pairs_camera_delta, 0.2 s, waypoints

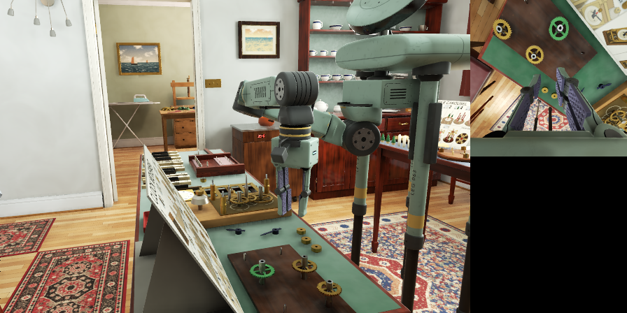R 125 105 729, 2 97 22, -83 -11 55, 28. Base. Camera 415, -2 -98 -22

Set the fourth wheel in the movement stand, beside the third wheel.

position x=+15 y=+32 z=-32 rotation rx=-0.5 ry=-0.5 rz=-0.2 | base forward=+0 left=+0 turn_left=+0.0
